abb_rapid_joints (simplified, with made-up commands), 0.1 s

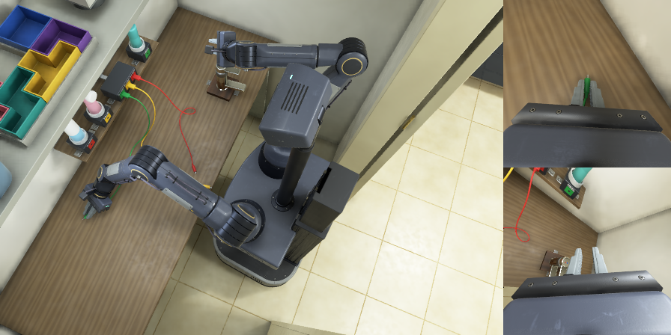R joints -27 -16 -5 119 114 -53 2, 426 -287 399, 75 -29 -60, 32 -63 70, 20. L joints -11 67 -32 76 118 -39 120, 613 394 16, 23 69 -69, 95 -31 0, 11. Torso joints 496. Base. Camera -83 429 1526, 15 -32 -94, -88 -48 3
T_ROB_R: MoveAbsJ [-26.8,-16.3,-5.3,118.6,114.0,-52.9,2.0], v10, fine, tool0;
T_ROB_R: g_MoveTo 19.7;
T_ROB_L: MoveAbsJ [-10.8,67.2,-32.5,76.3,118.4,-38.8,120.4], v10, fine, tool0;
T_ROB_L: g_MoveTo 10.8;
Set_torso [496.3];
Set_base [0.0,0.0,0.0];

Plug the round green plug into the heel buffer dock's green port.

T_ROB_L: MoveAbsJ [-10.9,67.1,-32.4,76.4,118.5,-38.9,120.3], v10, fine, tool0;
T_ROB_L: g_MoveTo 0.0;
